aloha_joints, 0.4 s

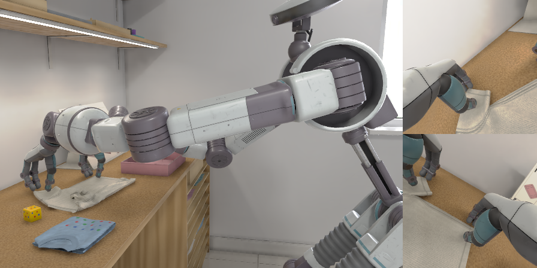R joints 76 17 -31 83 14 -85 37, 920 -153 26, 0 0 -100, 98 -19 0, 27, tips 21 35 153, 30 82 155, 6 82 155. L joints 106 18 -78 55 56 -55 31, 1018 43 32, 0 0 -100, -98 21 0, 31, tips 22 -33 153, 30 -84 154, 6 -84 154. Torso joints 392. Base. Camera 281 1144 428, 15 -97 -17, -99 -15 0
[1.841, 0.306, -1.356, 0.967, 0.974, -0.958, 0.537, 0.26, 0.022, -0.033, 0.153, 0.030, -0.084, 0.154, 0.006, -0.084, 0.154, 1.329, 0.305, -0.543, 1.444, 0.245, -1.489, 0.640, 0.23, 0.021, 0.035, 0.153, 0.030, 0.082, 0.155, 0.006, 0.082, 0.155, 0.392, 0.000, 0.000, 0.000]

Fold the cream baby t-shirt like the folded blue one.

[1.832, 0.302, -1.356, 0.956, 0.969, -0.947, 0.535, 0.27, 0.022, -0.032, 0.153, 0.030, -0.084, 0.154, 0.006, -0.085, 0.154, 1.327, 0.312, -0.557, 1.439, 0.250, -1.476, 0.651, 0.23, 0.022, 0.035, 0.153, 0.030, 0.082, 0.155, 0.006, 0.082, 0.155, 0.392, 0.000, 0.000, 0.000]
